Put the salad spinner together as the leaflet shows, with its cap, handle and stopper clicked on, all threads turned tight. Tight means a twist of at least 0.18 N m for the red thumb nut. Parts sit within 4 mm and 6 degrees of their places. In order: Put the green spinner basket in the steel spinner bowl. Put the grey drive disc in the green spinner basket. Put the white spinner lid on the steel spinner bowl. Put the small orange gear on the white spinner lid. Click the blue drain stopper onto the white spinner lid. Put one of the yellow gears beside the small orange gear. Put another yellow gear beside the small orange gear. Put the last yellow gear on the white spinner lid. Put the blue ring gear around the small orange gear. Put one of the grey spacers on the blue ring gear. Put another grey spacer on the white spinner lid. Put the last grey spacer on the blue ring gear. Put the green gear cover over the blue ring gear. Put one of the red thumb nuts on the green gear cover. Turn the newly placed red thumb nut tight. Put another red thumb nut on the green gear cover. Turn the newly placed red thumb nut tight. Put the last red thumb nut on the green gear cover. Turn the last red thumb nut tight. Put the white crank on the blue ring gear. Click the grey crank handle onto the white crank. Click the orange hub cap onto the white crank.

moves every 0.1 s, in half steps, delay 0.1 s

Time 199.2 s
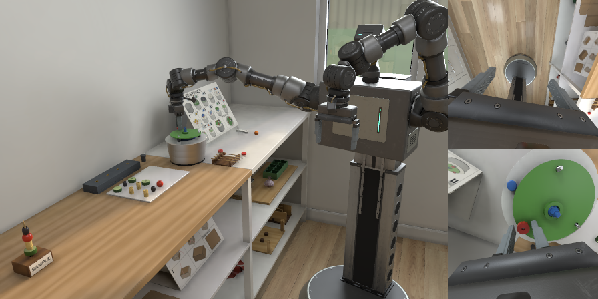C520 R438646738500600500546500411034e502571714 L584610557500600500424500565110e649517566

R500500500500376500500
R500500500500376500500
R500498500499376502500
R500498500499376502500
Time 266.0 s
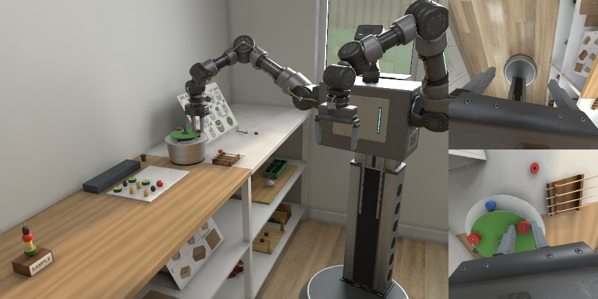C520 R463647726500600500597500475033e522550731 L584610557500600500424500565110e649517566

R501498498500376500500
R500498500500378500500
R502498501498376499500
R500498500498376499500
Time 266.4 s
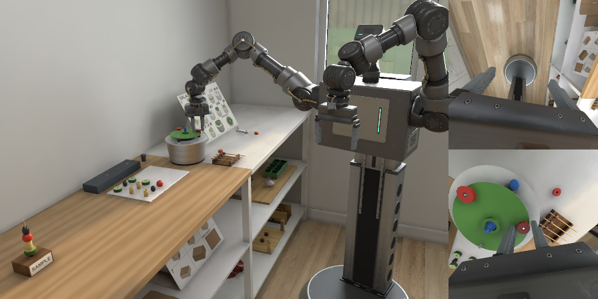C520 R463647726501600500584500555033e521546725 L584610557500600500424500565110e650517566

R500500500499376502500e496476465
R500500500499376502500
R500500500499376502500
R500498500500376500500
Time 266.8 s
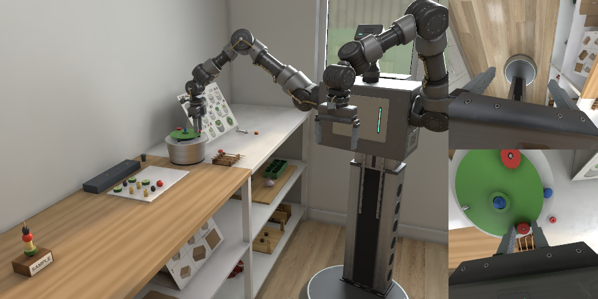C520 R463647726500600500516500599033e520542718 L584610557500600500424500565110e649517566

R502498501500376500500
R502498501500376500500
R501500498500376500500
R500500500499376502500
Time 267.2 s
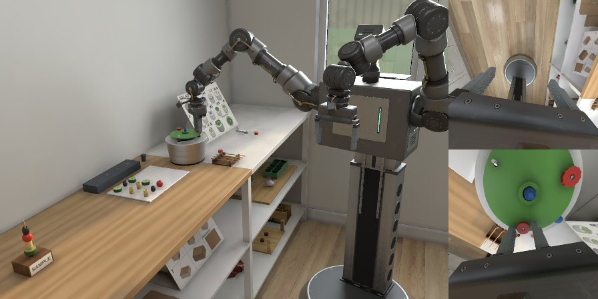C520 R463647726500600500437500578033e518540711 L584610557500600500424500565110e649517566

R500500500500376500500
R500500500500378500500
R500500500500376500500
R500500500498376499500e484504462
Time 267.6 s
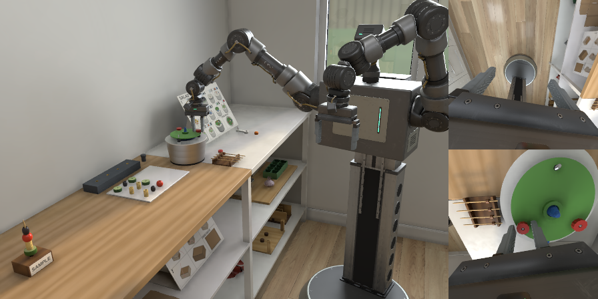C520 R463647726500600500400500506033e516539704 L584610557500600500424500565110e649517566

R500498500500376500500
R500498500500376500500
R500500500500378500500
R502500501500384500500
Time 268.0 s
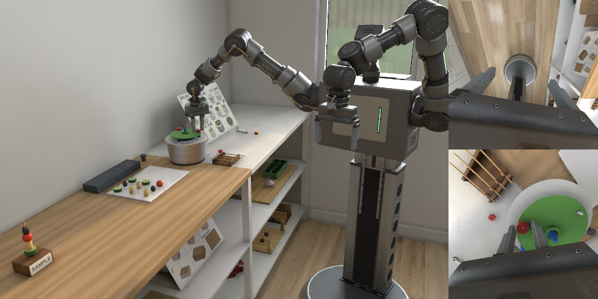C520 R463647726500600500428500430033e513541697 L584610557500600500424500565110e649517566

R502500501500422500500
hold
hold
hold
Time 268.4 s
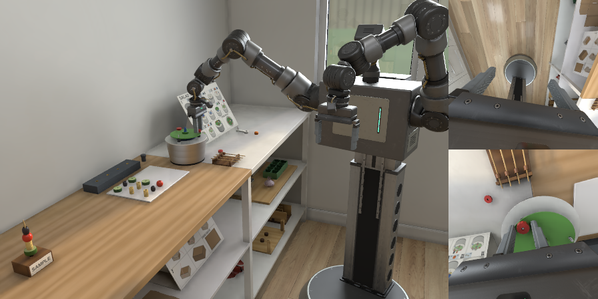C520 R463647726500600500456500410033e512542694 L584610557500600500424500565110e649517566

R500500500500500500467
hold
hold
hold
R500504500
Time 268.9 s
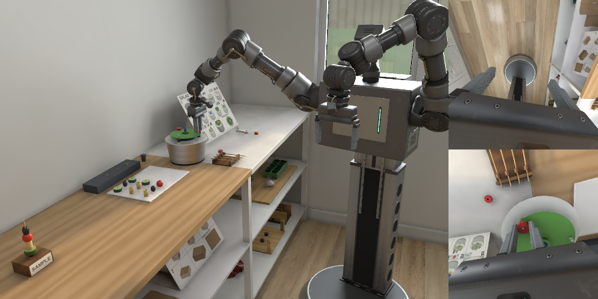C520 R463647726500600500456500410024e511542694 L584610557500600500424500565110e649517566

R500508500
R500510500
R500512500
R500514500
hold
R500514500498508499500
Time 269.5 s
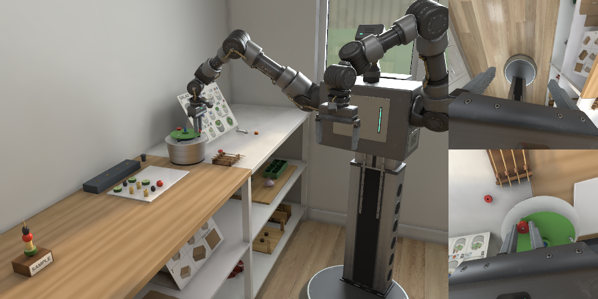C520 R463647726499600500456500410024e511542695 L585610557500600500424500565110e649517566

R500516500498544499500
R500516500498582499500
R500516500498608499500
R500514500498614499500
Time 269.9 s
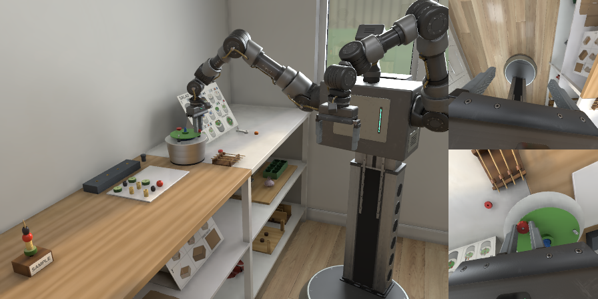C520 R463647726500600500428500430024e513541698 L585610556500600500424500565110e649517566

R501516498498614499500
R501516498498614499500
R501516498498614499500
R501516498498614499500
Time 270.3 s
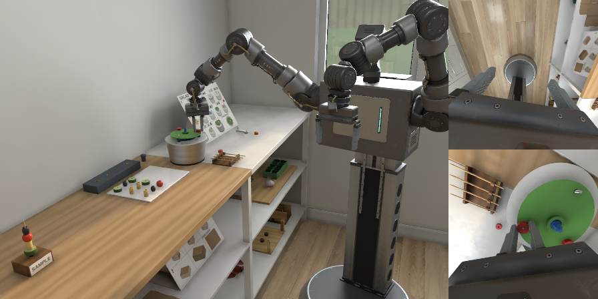C520 R463647726500600501400500499024e516540704 L585610557500600500424500565110e649517566

R498516499498614499500
R498516499500614500500
R498516499500616500500
R498516499500616500500
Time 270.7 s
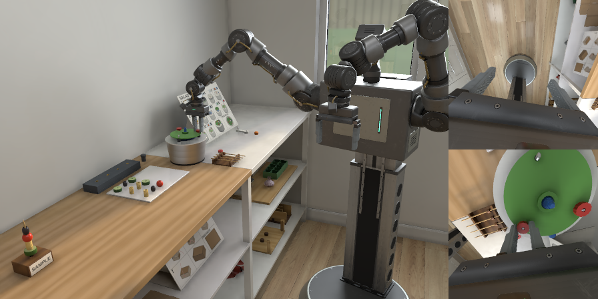C520 R463647726500600500426500568024e518540711 L585610556500600500424500565110e649517566

R498516499499614502500
R498514499499614502500
R498514499500614500500
R498516499498616499500
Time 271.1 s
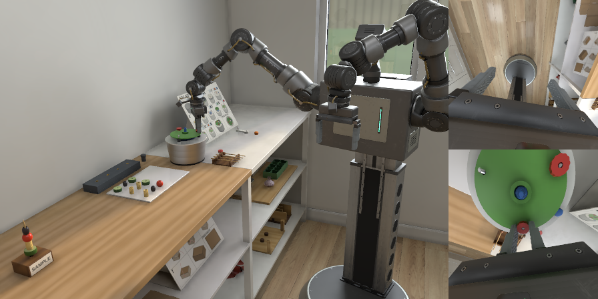C520 R463647726500600500493500600024e520542718 L585610556500600500424500565110e649517566

R498516499498614499500
R498516499498614499500
R498516499498614499500
R498516499498610499500
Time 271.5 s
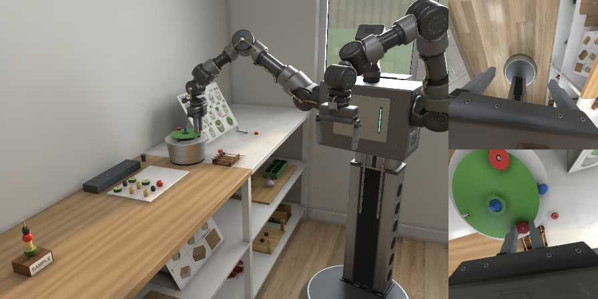C520 R463647726500600500564500577024e521546725 L585610556500600500424500565110e649517566

R498514499498584499500
R500514500498554499500
R500516500498536499500
R500516500498530499500
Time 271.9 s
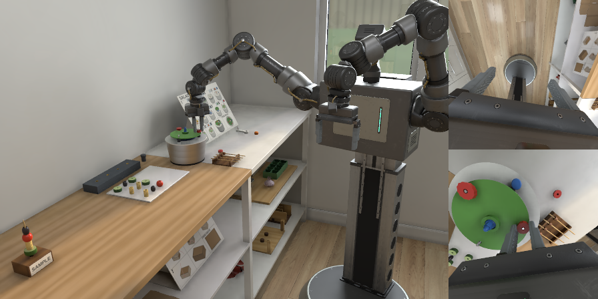C520 R463647726500600500593500536024e521548728 L585610556500600500424500565110e649517566

R500516500500528500500
R500516500500528500500
R500516500498530499500
R500516500498530499500
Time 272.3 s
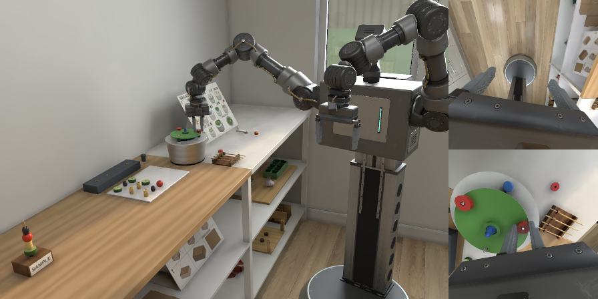C520 R463647726500600500598500518024e521550730 L585610556500600500424500565110e649517566

R500516500498530499500
R500516500498530499500
R500516500498530499500
R500516500500530500500
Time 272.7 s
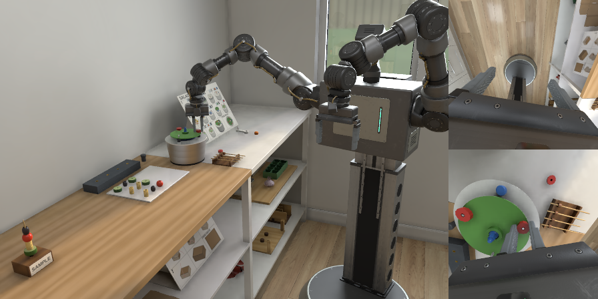C520 R463647726500600500600500499024e522551731 L585610556500600500424500565110e649517566

R500516500501530498500
R500516500499530497500
R500516500498524499500
R500516500498516499500
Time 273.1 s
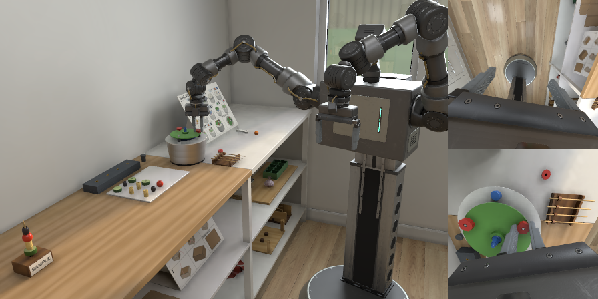C520 R463647726499600500598501480024e522552733 L585610556500600500424500565110e649517566

R500516500499512497500
R500516500499512497500
R500516500499512497500
R500516500499512497500
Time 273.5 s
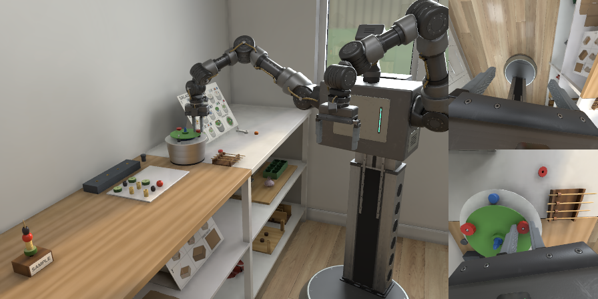C520 R463647726499600500596500474024e522553733 L585610556500600500424500565110e649517566

R500516500499512497500
R500516500499514497500
R500516500498514499500
R500518500500512500500
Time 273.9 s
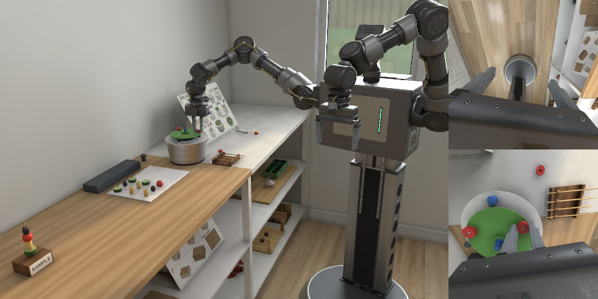C520 R463647726500600500594500467024e522553734 L585610556500600500424500565110e649517566

R497502501500498500500
hold
hold
hold
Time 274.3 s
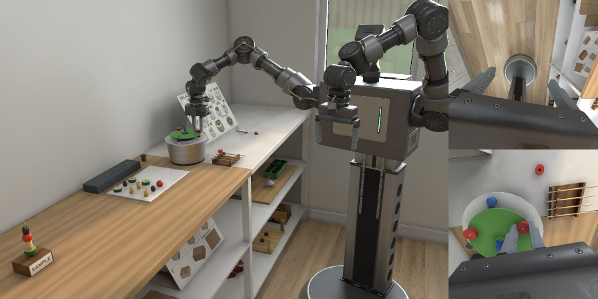C520 R463647726499600500594500467024e522553734 L584610557500600500424500565110e649517566

hold
R498502499500500500511
hold
hold
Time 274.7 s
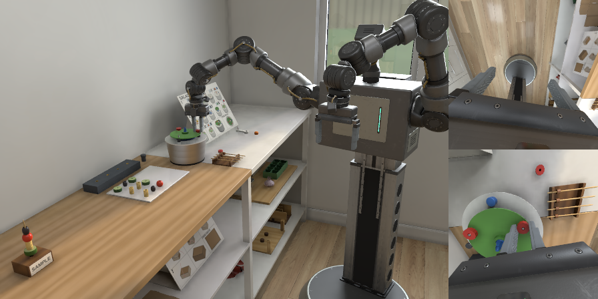C520 R462647726499600500594500467034e522553733 L584610557500600500424500565110e649517566

hold
hold
hold
R502484501
